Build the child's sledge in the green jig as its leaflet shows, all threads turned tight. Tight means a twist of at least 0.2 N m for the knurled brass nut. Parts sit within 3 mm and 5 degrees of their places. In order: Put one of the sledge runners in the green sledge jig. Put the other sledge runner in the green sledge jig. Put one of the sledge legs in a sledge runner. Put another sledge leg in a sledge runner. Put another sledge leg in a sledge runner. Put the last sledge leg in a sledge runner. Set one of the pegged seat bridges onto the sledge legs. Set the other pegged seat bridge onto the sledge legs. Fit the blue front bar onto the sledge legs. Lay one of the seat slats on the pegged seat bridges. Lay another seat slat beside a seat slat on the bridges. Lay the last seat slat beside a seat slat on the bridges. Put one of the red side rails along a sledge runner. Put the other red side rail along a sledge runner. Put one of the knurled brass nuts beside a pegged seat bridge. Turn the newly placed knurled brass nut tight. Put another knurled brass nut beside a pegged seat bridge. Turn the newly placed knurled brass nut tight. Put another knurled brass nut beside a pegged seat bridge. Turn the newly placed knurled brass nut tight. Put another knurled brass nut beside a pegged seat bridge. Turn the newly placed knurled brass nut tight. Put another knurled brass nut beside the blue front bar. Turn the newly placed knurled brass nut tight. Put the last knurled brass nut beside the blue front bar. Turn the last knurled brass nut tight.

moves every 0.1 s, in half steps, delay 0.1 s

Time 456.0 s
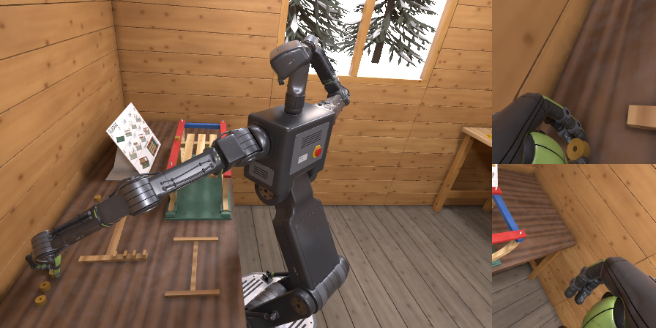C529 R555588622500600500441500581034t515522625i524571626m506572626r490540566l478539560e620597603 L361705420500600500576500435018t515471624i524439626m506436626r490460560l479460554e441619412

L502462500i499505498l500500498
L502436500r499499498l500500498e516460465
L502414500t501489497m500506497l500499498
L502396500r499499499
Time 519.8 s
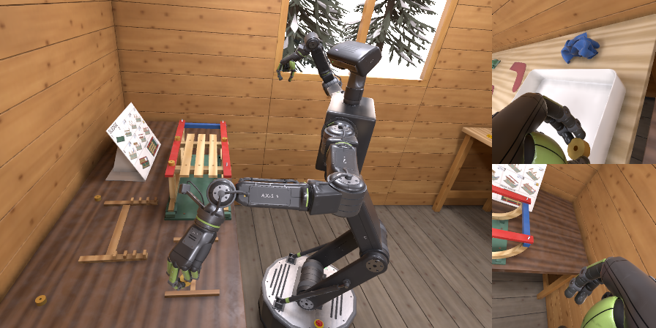C529 R559588649500600500412500548034t515522625i524571626m506572626r490540566l478539560e625597660 L477645374500600501559500581019t515471624i524438625m506436625r490457556l478458551e568599400

L510462605500530500500t502489497m499506497
L513480615500534500500
L514490617500534500500e512504496
L512496617501534498500e503506497
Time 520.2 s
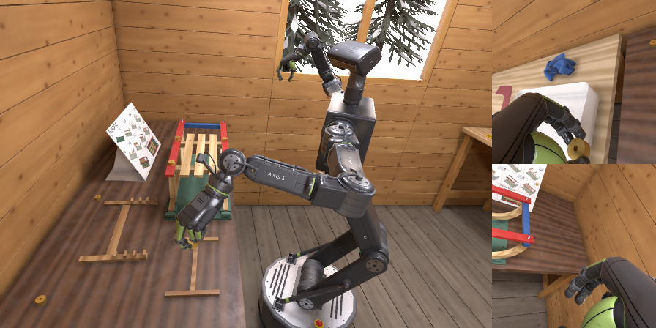C529 R559588649500600500412500548034t515522625i524571626m506572626r490540566l478539560e625597660 L479636395499600500575500566018t515471624i524438625m506437624r490457556l478458551e573598399

L512498617501534498500e494504500
L512500617501536498500e488502502
L512500617500536500500
L512500617502534501500
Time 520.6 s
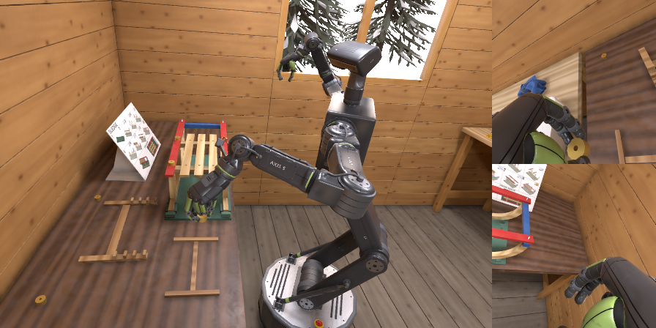C529 R559588649500600500412500548034t515522625i524571626m506572626r490540566l478539560e625597660 L481635420500600500589500546018t516471624i524438625m505437624r490457556l478458551e572599399

L512498617503534499500
L512498617501534498500
L511498614500534500500
L513500615502534501500
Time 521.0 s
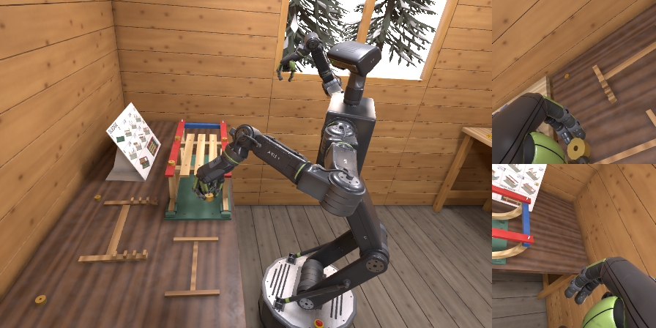C529 R559588650500600500412500548034t515522625i524571626m506572626r490540566l478539560e625597660 L483635444500600500598500522018t516471624i524438625m505437624r490457556l478458551e565599400

L513498615502534501500
L513498615500534500500t500489497m501505498
L513498615500534500500
Re501500498 L513498615501536498500e429492539
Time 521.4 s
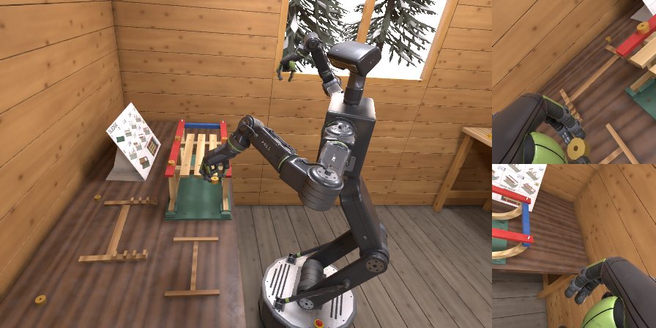C529 R559588650500600500412500548034t515522625i524571626m506572626r490540566l478539560e625597660 L486636469500600500600500497018t516471624i524438625m506437624r490457556l478458551e553599405

L513498615503536499500
L511496614502534501500
L513500613500534500500
L513498615500534500500e427496566
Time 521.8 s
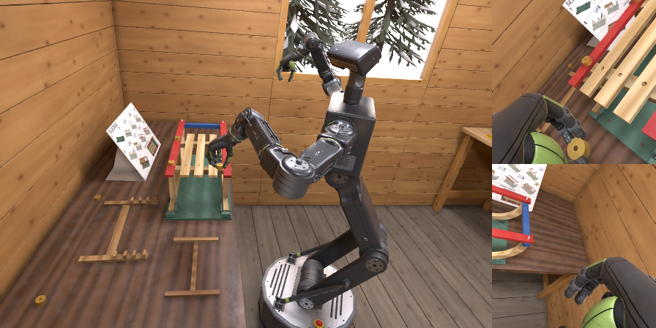C529 R559588650500600500412500548034t515522625i524571626m506572626r490540566l478539560e625597660 L488636494501600500596499471019t515471624i524438625m507436624r490457556l478458551e537598414

L513500613502534501500e433494570
L513504608502532501500e440500569
L513514598502530501500e449506568
L510530579502524501500e461510560
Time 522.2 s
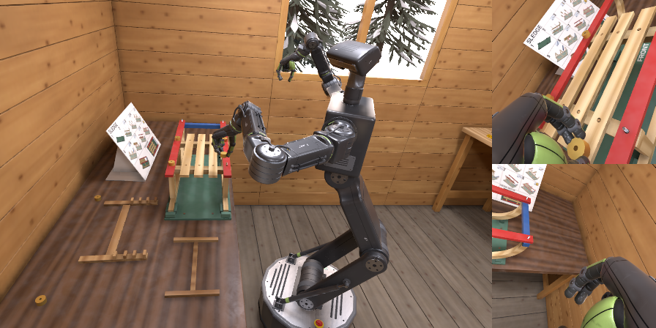C529 R559588650500600500412500548034t515522625i524571626m506572626r490540566l478539560e625597660 L490636518500600500586499448019t515471624i524438625m507436624r490457556l478458551e522597429

L507542554500516500500
L505544526500508500500
L504538506
L501522496
